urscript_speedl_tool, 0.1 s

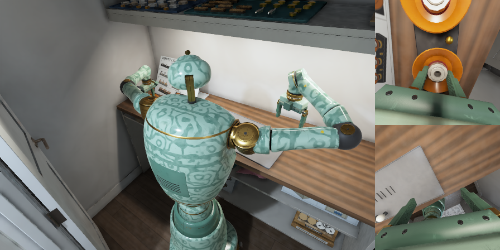R 404 685 824, -1 100 -2, 56 -1 -83, 110. L -368 863 1431, 0 100 -1, -66 -1 -75, 45. Base. Camera 1772, -7 63 78, 99 10 0

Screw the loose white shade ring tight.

speedl(in_tool([0.000, 0.000, 0.000, 0.00, 0.00, 0.00]), a=5) # right
rq_move(0) # right
speedl(in_tool([0.000, 0.001, 0.000, 0.05, 0.04, 2.00]), a=5) # left
rq_move(170) # left
set_base([0.000, 0.000, 0.00])
